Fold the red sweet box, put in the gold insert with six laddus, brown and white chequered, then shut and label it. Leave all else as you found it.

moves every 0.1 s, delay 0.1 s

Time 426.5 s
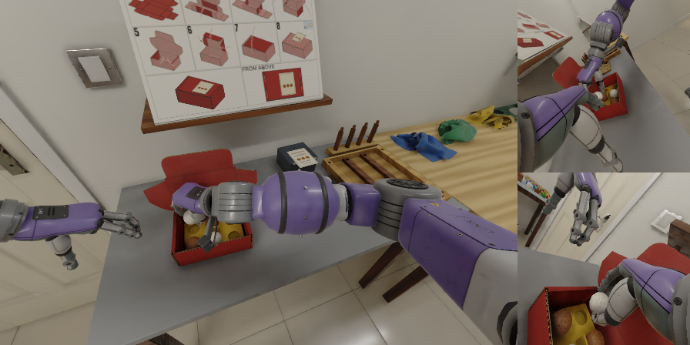C542 R449610328476594525417467546033t516518625i524566625m507566626r490543556e557569302 L416596299507600504418508443096t515512623i524394624m506394625r490460567e372527219 E485542

R500527502e497513492
R501518500e499509495
R501511501
hold
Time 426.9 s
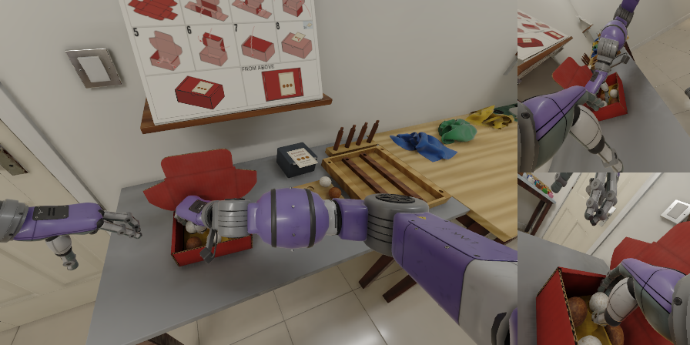C542 R448621329476594525417466545033t516518625i524566625m507566626r490543556e554575299 L416596299507600504418508443096t515512623i524394624m506394625r490460567e372527219 E485542

hold
R501501500
hold
Rt499511498i499496499m499494498
Rt500504499i500498499m500498499
Rt500499500i500501500m500501500
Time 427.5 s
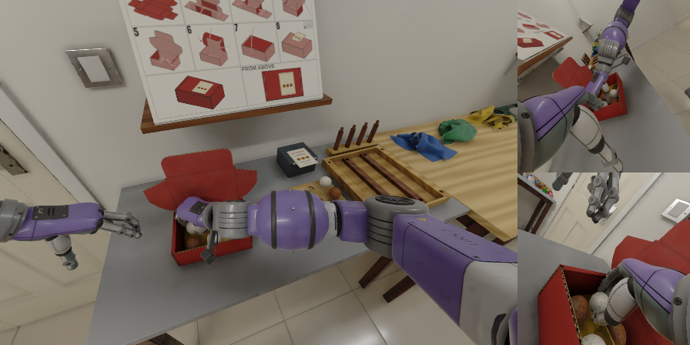C542 R448621329476594525418466545033t516518625i524566626m506566626r490543556e554576298 L416596299507600504418508443096t515512623i524394624m506394625r490460567e372528219 E485542

Rt500498500i500501500
Rt500498500i500502500m500501500
Rt500497500i500502500m500502500
Rt500496500i500503500m500503500
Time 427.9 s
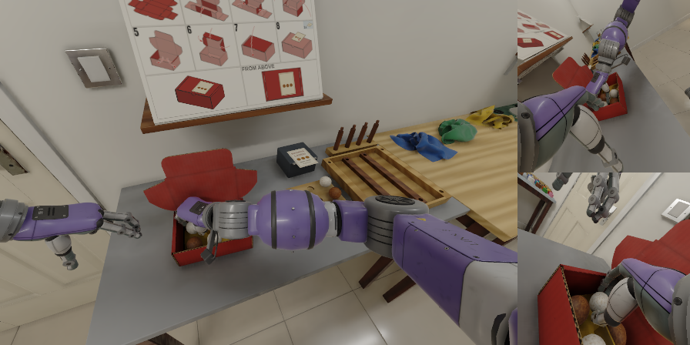C542 R448621329476594525417466545036t516517625i524568626m506568626r490543556e554576298 L416596299507600504418508443096t515512623i524394624m506394625r490460567e372528219 E485542

Rt500495500
Rt500494500
Rt499494500
Rt499494500
hold
R500500500
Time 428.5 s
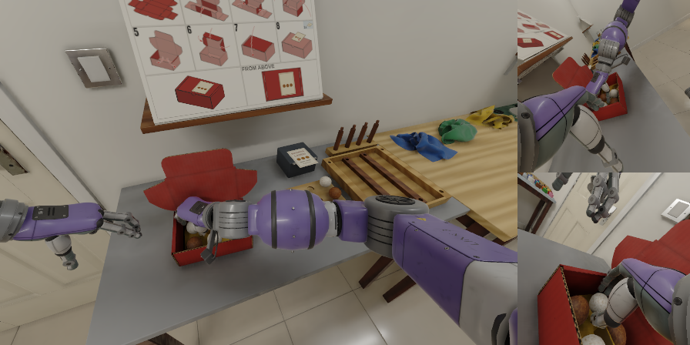C542 R448621329476594525417466545042t517514624i524571626m507571627r490543556e554576299 L416596299507600504418508443096t515512623i524394624m506394625r490460567e372528219 E485542

R501495499t499495500
R503488497t499495500i500501500
R505480495t499501500i500502500m500502499r500499502
R506476493t500503500i500502500
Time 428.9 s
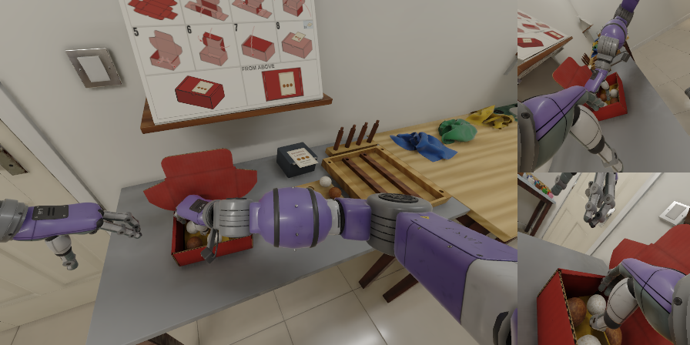C542 R449618328476594525418466545047t516509624i524571626m507571626r490543556e555575299 L416596299507600504418508443096t515512623i524394624m506394625r490460567e372528219 E485542

R505483495t500504500i500502500r500499502
Rt500506500m500502500r500499504
Rt499507500r500499506
Rt499506500r500499506
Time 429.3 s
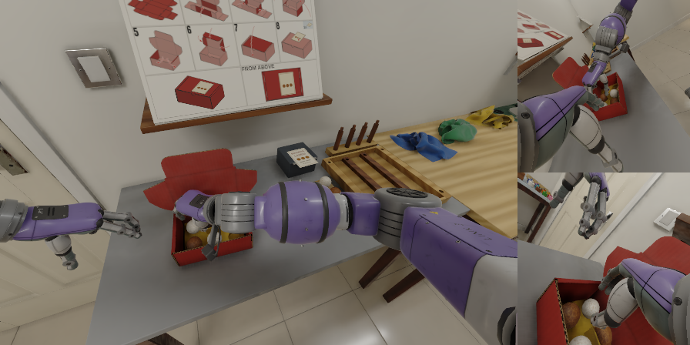C542 R450612326476594525417466545044t516515624i524574626m507573626r490541560e558573300 L416596299507600504418508443096t515512623i524394624m506394625r490460567e372527219 E485542

Rr500499504
Rt500502500r500500503
R505493500t500496500i500506500m500505500
R515480501499501499500t500490500i500511500m500511500r500500501
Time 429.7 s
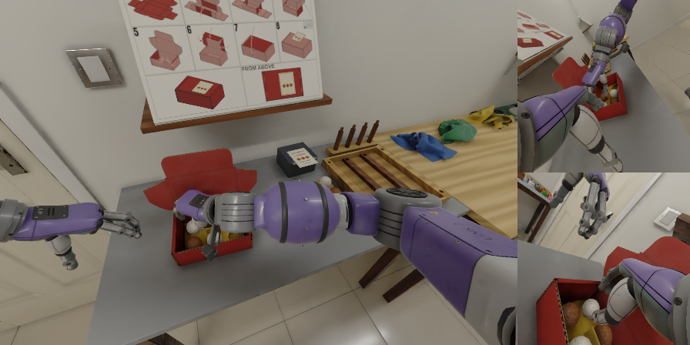C542 R451612326476594525417466545040t515519624i524574626m507574626r490540565e558573300 L416596299507600504418508443096t515512623i524394624m506394625r490460567e372527219 E485542

R529474503498501498500t500488500i500512500m500512500e525476506
R541481504497500497500
R548491504497500497500
R550494504497500497500
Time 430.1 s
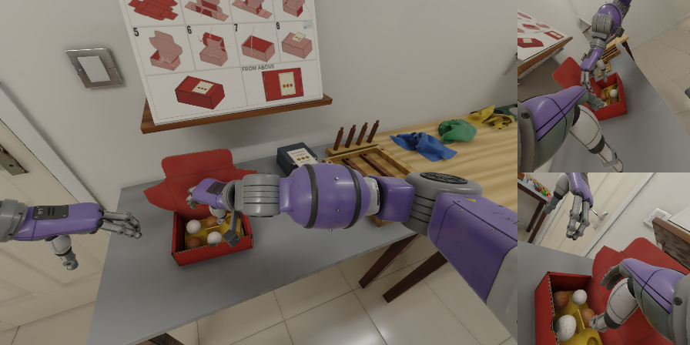C542 R464604327479595523417470547064t515508624i524586626m507586626r490540566e568565301 L416596299507600504418508443096t515512623i524394624m506394625r490460567e372528219 E485542

R551494505496500496500
R549495506496500496500
R550497508496500497500e537472483
R548500512496500497500
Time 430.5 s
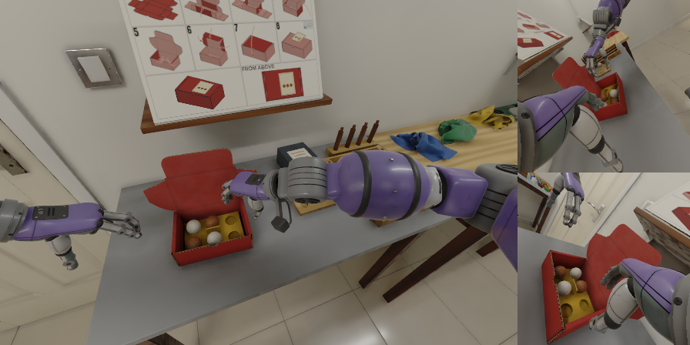C542 R489601330484597518416477548065t515507624i524587626m507587626r490540566e590553293 L416596299507600504418508443096t515512623i524394624m506394625r490460567e372528219 E485542

R548502518496500496500
R545506520496500496500
R545508522497501497500
R546508524497501497500
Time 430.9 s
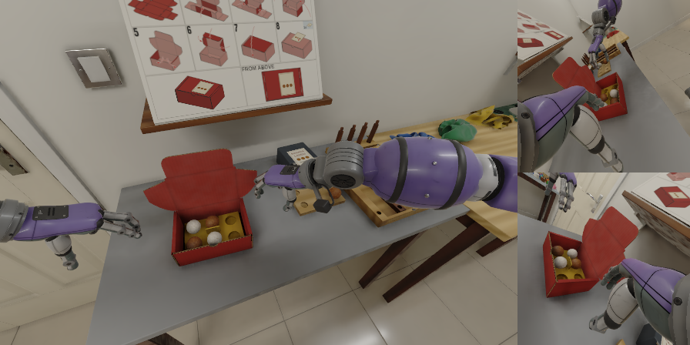C542 R507603337488598513415483550065t515507624i524587626m507587626r490540566e598546288 L416596299507600504418508443096t515512623i524394624m506394625r490460567e372528219 E485542

R546507524496500497500
R544507523496500497500
R544508522497500496500
R545508522497500496500
